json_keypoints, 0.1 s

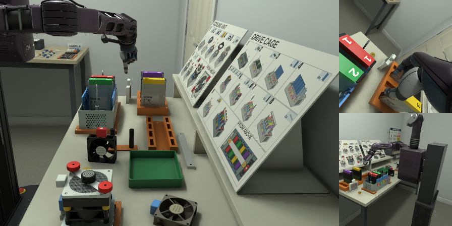R 489 -36 191, 7 1 -100, 1 100 1, 21, tips 13 16 104, 13 63 106, 5 37 62, -8 34 55, -18 33 50. Base. Camera 523 -1162 458, 12 92 -37, 99 -11 6
{"arm": {"points": [480.6, -36.6, 310.9, 488.7, -56.3, 191.0, 489.0, -15.3, 191.3], "thumb": [12.8, 16.3, 104.5], "index": [12.9, 63.2, 105.7], "middle": [5.1, 36.6, 62.4], "ring": [-7.9, 33.5, 55.5], "little": [-17.6, 32.8, 49.9]}, "base": [0.0, 0.0, 0.000]}

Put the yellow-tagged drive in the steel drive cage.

{"arm": {"points": [534.3, -27.1, 310.2, 543.4, -46.8, 190.4, 543.7, -6.1, 190.7], "thumb": [12.8, 16.6, 104.5], "index": [12.7, 62.5, 106.2], "middle": [5.1, 36.4, 62.0], "ring": [-7.9, 33.6, 54.9], "little": [-17.4, 33.3, 49.6]}, "base": [0.0, -0.1, 0.000]}
